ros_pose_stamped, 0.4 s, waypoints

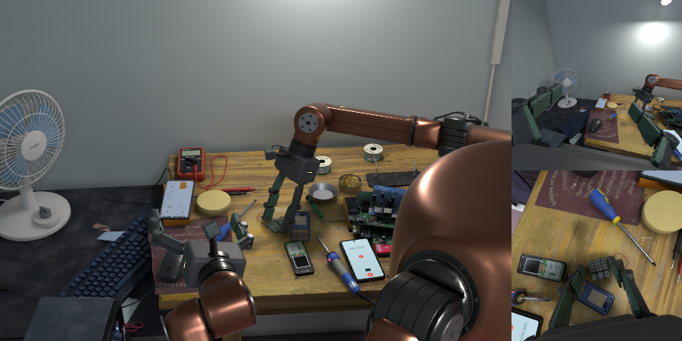R 685 -165 24, 8 40 -91, 98 -20 0, 55. L 532 237 347, 84 -53 -7, -53 -81 -27, 138. Camera -336 994 1230, 56 -60 -57, -74 -67 -2
right_pose: {position: {x: 0.6851, y: -0.1653, z: 0.0244}, orientation: {x: -0.757, y: -0.619, z: -0.161, w: 0.131}}
right_gripper: {position: 0.0553}
left_pose: {position: {x: 0.5318, y: 0.2366, z: 0.3470}, orientation: {x: 0.668, y: -0.296, z: 0.676, w: 0.098}}
left_gripper: {position: 0.1380}

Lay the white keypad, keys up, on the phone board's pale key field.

right_pose: {position: {x: 0.6853, y: -0.1652, z: 0.0240}, orientation: {x: -0.757, y: -0.620, z: -0.161, w: 0.131}}
right_gripper: {position: 0.0364}
left_pose: {position: {x: 0.5316, y: 0.2365, z: 0.3473}, orientation: {x: 0.669, y: -0.296, z: 0.675, w: 0.098}}
